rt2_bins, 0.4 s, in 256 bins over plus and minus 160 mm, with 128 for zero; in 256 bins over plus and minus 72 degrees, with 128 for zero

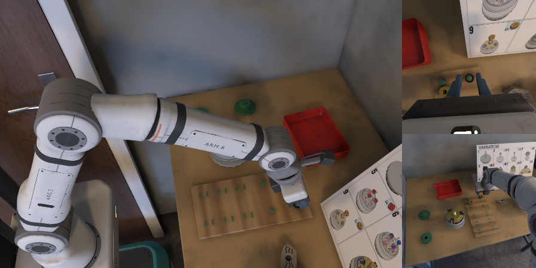R 669 -41 61, 35 -2 -94, -7 -100 0, 33. Camera 435 -421 829, 3 63 -78, 98 -16 -9

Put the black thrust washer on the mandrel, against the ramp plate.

0 128 128 120 128 128 128 179
